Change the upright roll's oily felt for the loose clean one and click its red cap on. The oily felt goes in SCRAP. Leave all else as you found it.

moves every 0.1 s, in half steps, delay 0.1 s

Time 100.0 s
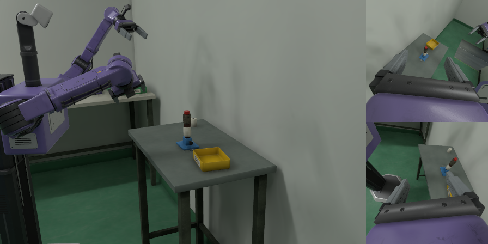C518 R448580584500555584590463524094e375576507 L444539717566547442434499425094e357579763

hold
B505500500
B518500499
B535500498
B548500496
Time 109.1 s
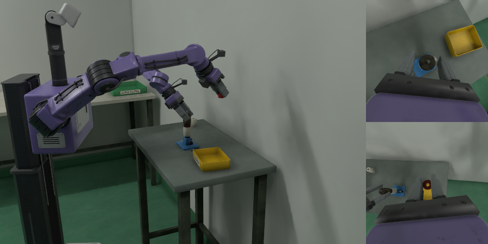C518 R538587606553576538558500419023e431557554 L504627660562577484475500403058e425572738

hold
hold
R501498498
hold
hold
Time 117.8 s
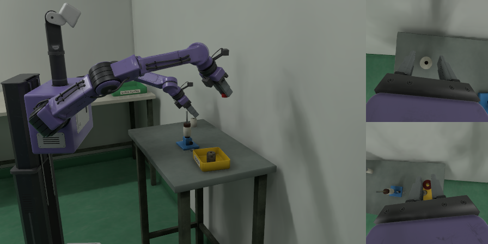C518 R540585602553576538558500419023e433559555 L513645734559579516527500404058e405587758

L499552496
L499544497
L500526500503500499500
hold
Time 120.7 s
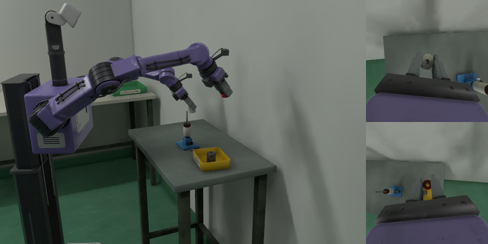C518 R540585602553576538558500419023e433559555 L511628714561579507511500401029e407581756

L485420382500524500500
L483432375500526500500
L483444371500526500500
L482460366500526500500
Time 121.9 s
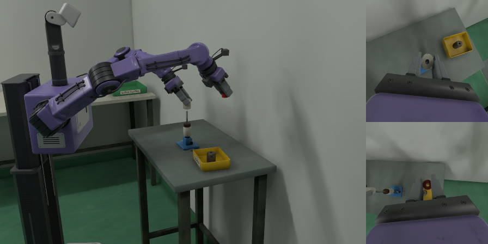C518 R540585602553576538558500419023e433558555 L503610661560579485476500403029e422566737

hold
L500500500
hold
L500506500
L500514500
L500528500
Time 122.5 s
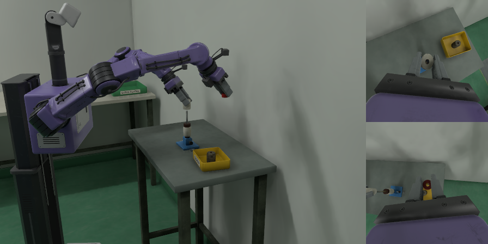C518 R540585602553576538558500419023e433559555 L503610660560579485475500403029e422566737

L500542500
L500560500
L500578500
L502586501
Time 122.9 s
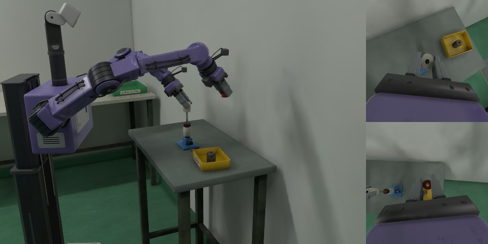C518 R540585602553576538558500419023e433558555 L503614660561578484475500403031e423568738

L500566500
L497544501
hold
L500510500500500500524
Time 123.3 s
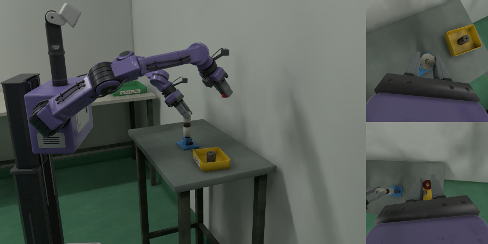C518 R540585602553576538558500419023e433559555 L503626660560578485475500403034e425571738

hold
hold
hold
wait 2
R493504512 L489496502
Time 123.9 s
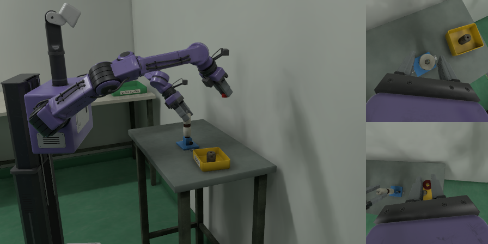C518 R540585602553576538558500419023e433559555 L503627660560579485475500403058e425572738

R484510526 L474492508
R466518554e481476500 L453486517
R451526578 L440480531
R437532598 L455476554
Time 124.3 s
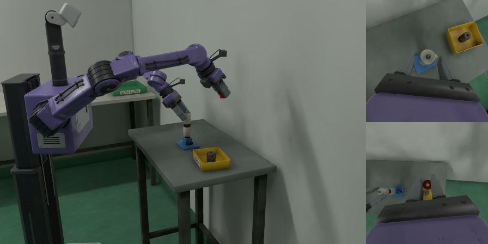C518 R538587607553576538558500419023e432557554 L499626661560578485475500403058e423572740

R431538609 L482476574
R430542613 L516476593
R432542614 L540478602
R432542614 L551478606
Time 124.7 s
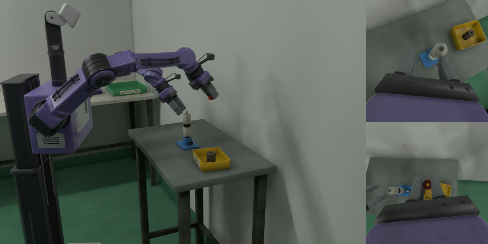C518 R527593624553576538558500418023e428552556 L497622672560578484475500403058e415573748

R430540613e483472553 L553478602
R428540612e482472562 L542482583
R428540612499500502500 L531486562
R430542613
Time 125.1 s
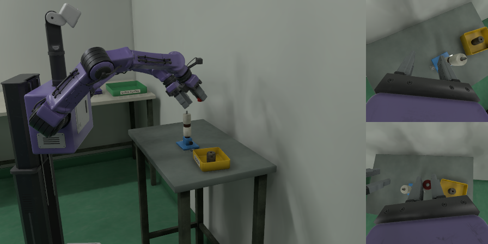C518 R517599641553576538558500419023e426548564 L504619687560579484475500403058e410576753

R434542608 L509496516
R443548592
R455552571
R471554545
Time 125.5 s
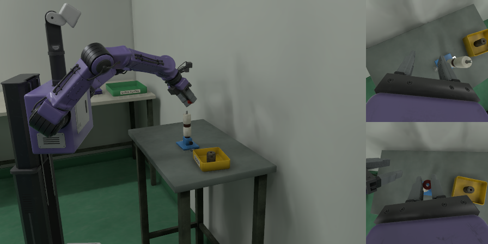C518 R507606658553576537558500418023e423545575 L506618690560579484475500403058e409577753

R483548524
R492534510
hold
hold
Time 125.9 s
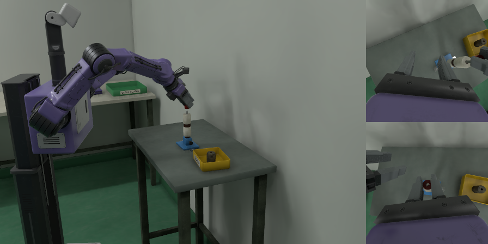C518 R504613662553576537558500418023e423546580 L506618690560579485475500403058e409577753

hold
hold
R501512498
R501524498
R499538497
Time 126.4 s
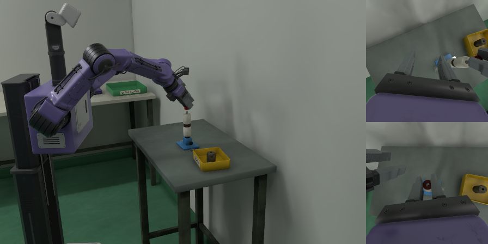C518 R504614662552576538558500419023e423546580 L506618690560579485475500403058e409577753

R498544499e503504516
R500546500
R500542500
R500536500
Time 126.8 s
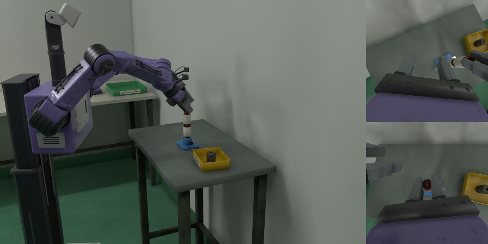C518 R503619662553576538558500419023e424547582 L506618690560578485475500403058e409577753

R500534500
R500526500
R500516500496500505500
R500506500
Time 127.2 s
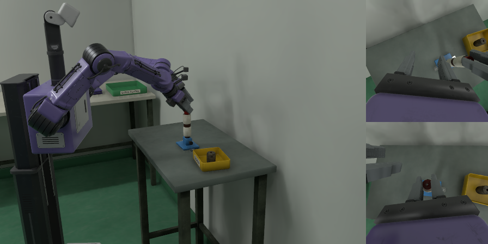C518 R503619662554575539558500419023e424547582 L505618690560578485475500403058e409577753

R500496500
hold
R500494500 L500500500
hold
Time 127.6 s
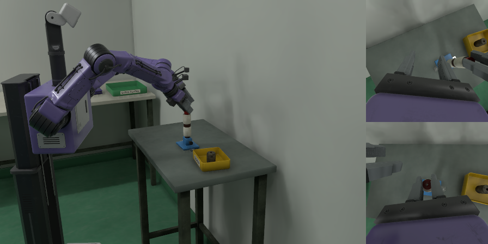C518 R503619662553576538558500419023e424547582 L506618690560579485475500403058e409577753

hold
hold
R500496500
R500498500500500500537
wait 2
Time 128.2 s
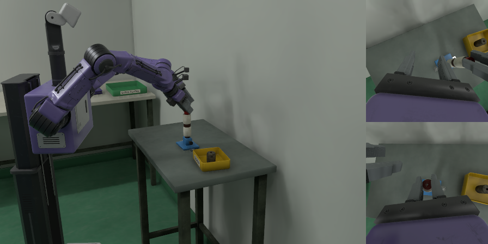C518 R504619662553576538558500419038e424547582 L506618690560579485475500403058e409577753

hold
R499500497
R494488494
R486472486
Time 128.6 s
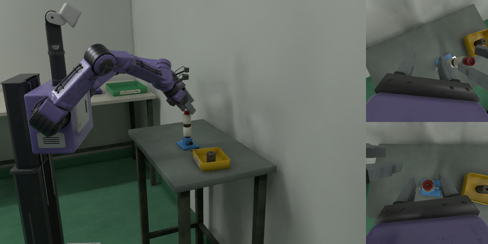C518 R504619662553576538558500419060e424547582 L506618690560579485475500403058e409577753

R470452464497500501500
R457440438497500503500
R443438411496500505500e443450416
R438442401496500505500
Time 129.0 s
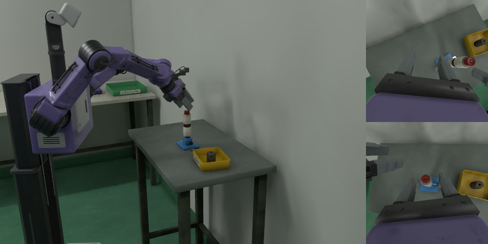C518 R499612657552577537558500419060e421543577 L506618690560579484475500403058e409577753

R445456412
R459468432497500503500
R476484460
hold
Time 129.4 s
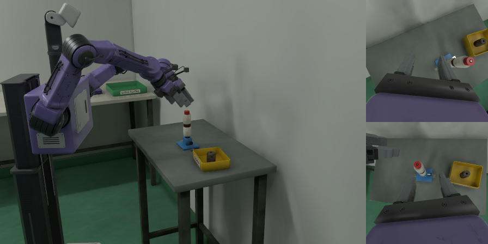C518 R491605643551578536558500419060e412537564 L506618690560579485475500403058e409577753

R496498492499500502500
hold
hold
R500500500
